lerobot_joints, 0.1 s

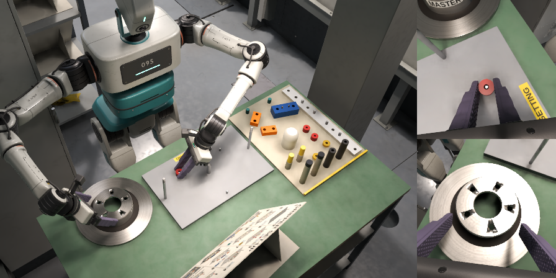R joints 110 67 -121 79 -50 84 -101, 443 -369 77, -13 48 -87, 97 26 0, 124. L joints 99 21 -113 92 -58 48 -49, 432 -48 33, -13 -48 -86, -97 26 0, 26. Torso joints 373. Base. Camera 1218 -507 1414, -49 37 -79, 56 83 3
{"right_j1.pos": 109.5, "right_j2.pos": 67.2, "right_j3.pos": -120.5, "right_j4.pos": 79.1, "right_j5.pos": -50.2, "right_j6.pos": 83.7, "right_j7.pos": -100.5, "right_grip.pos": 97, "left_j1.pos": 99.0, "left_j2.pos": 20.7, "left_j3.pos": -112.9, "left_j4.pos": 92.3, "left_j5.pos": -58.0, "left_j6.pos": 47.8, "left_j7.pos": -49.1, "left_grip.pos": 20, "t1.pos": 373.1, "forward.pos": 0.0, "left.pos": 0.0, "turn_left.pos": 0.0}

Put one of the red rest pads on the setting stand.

{"right_j1.pos": 109.6, "right_j2.pos": 67.2, "right_j3.pos": -120.5, "right_j4.pos": 79.2, "right_j5.pos": -50.2, "right_j6.pos": 83.7, "right_j7.pos": -100.5, "right_grip.pos": 97, "left_j1.pos": 99.0, "left_j2.pos": 20.7, "left_j3.pos": -113.0, "left_j4.pos": 92.4, "left_j5.pos": -58.1, "left_j6.pos": 47.6, "left_j7.pos": -49.0, "left_grip.pos": 32, "t1.pos": 373.0, "forward.pos": 0.1, "left.pos": 0.0, "turn_left.pos": 0.0}
